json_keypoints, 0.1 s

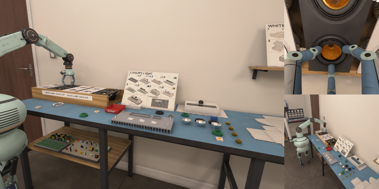R -41 -655 910, 1 0 -100, 89 -45 1, 56, tips 0 -34 146, 32 18 146, -32 18 146. Base. Camera -1104 465 1150, 29 -93 -22, -95 -30 3
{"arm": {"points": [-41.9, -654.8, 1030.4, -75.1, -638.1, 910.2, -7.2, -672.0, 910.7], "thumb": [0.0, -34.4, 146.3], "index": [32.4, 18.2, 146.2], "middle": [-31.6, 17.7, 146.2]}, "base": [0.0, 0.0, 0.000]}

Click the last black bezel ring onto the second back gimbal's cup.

{"arm": {"points": [-42.3, -655.1, 1012.9, -68.9, -641.0, 892.8, -14.4, -668.2, 893.0], "thumb": [0.0, -25.2, 143.8], "index": [19.4, 11.4, 142.6], "middle": [-19.5, 10.9, 142.6]}}
